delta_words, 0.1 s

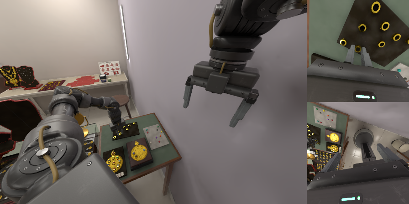R 147 178 215, 0 100 0, 78 0 -62, 110. L -271 675 543, 0 100 0, 82 0 57, 20. Base. Camera 716, 0 56 83, 100 0 0

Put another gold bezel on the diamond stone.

R near 1 L right 26 up 24 near 20 tipaway 0 close 20 B500500500
